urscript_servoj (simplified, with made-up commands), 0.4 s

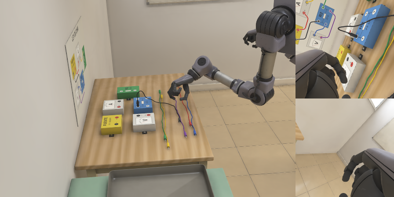R joints 1 14 131 0 -84 14, 469 -340 210, 20 -8 -98, 97 -15 21, 11, tips 16 28 108, 23 65 109, 5 44 74, -11 40 66, -27 38 59. L joints 4 -9 99 -56 -79 24, 445 354 110, -20 47 -86, -81 -57 -13, 10, tips 16 -29 108, 22 -64 110, 5 -44 74, -11 -40 66, -27 -38 60. Torso joints 599. Base. Camera -698 1595 918, 67 -61 -42, -69 -72 -6
right: servoj([0.0145, 0.2380, 2.2807, 0.0015, -1.4591, 0.2480])
right: rq_move(226)
right: set_thumb([0.016, 0.028, 0.108])
right: set_index([0.023, 0.065, 0.109])
right: set_middle([0.005, 0.044, 0.074])
right: set_ring([-0.011, 0.040, 0.066])
right: set_little([-0.027, 0.038, 0.059])
left: servoj([0.0725, -0.1640, 1.7357, -0.9805, -1.3711, 0.4263])
left: rq_move(228)
left: set_thumb([0.016, -0.029, 0.108])
left: set_index([0.022, -0.064, 0.110])
left: set_middle([0.005, -0.044, 0.074])
left: set_ring([-0.011, -0.040, 0.066])
left: set_little([-0.027, -0.038, 0.060])
set_torso([0.599])
set_base([0.000, 0.000, 0.0000])

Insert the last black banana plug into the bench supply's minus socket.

right: servoj([0.0130, 0.2395, 2.2818, 0.0034, -1.4594, 0.2495])
right: set_little([-0.027, 0.038, 0.058])
left: servoj([0.1809, -0.1602, 1.4219, -1.1173, -1.5715, 0.8425])
left: rq_move(227)
left: set_thumb([0.016, -0.028, 0.108])
left: set_middle([0.005, -0.044, 0.075])
